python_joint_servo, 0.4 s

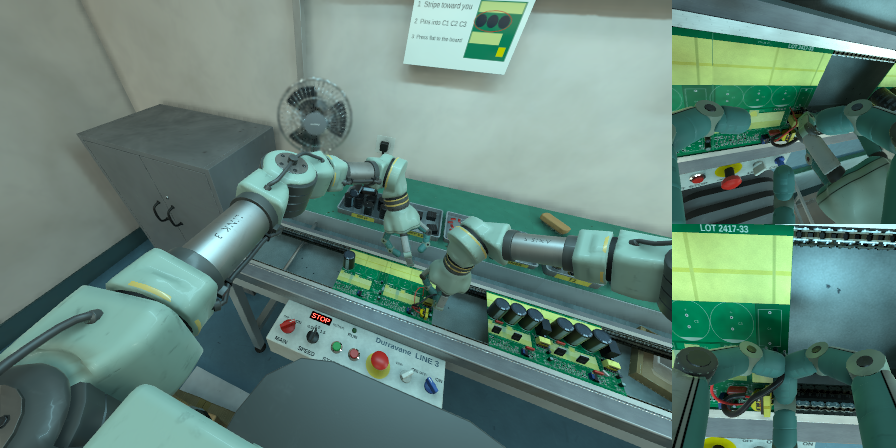R joints 90 18 -117 84 -109 68 -13, 546 -49 91, 7 3 -100, -46 -89 -6, 0, tips 0 -7 132, 5 5 133, -6 5 132. L joints 88 9 -111 48 -72 82 -42, 595 42 157, -20 -44 -88, 71 -68 18, 55, tips 0 35 136, 31 -18 137, -31 -18 137. Torso joints 370. Base. Head 22 42. Camera 105 75 684, 68 26 -68, 38 -93 3
right.servo_j([1.564, 0.307, -2.047, 1.470, -1.905, 1.189, -0.235])
right.gripper.move(0.000)
right.move_thumb(0.000, -0.007, 0.132)
right.move_index(0.005, 0.005, 0.133)
right.move_middle(-0.006, 0.005, 0.132)
left.servo_j([1.540, 0.165, -1.943, 0.841, -1.255, 1.434, -0.738])
left.gripper.move(0.055)
left.move_thumb(0.000, 0.035, 0.136)
left.move_index(0.031, -0.018, 0.137)
left.move_middle(-0.031, -0.018, 0.137)
torso.move(0.370)
base.move(0.000, 0.000, 0.000)
head.move(0.385, 0.734)

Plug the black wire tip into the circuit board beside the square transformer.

right.servo_j([1.566, 0.313, -2.049, 1.485, -1.912, 1.188, -0.222])
right.gripper.move(0.031)
right.move_thumb(0.000, 0.018, 0.109)
right.move_index(-0.024, -0.014, 0.094)
right.move_middle(0.022, -0.013, 0.096)
head.move(0.384, 0.734)
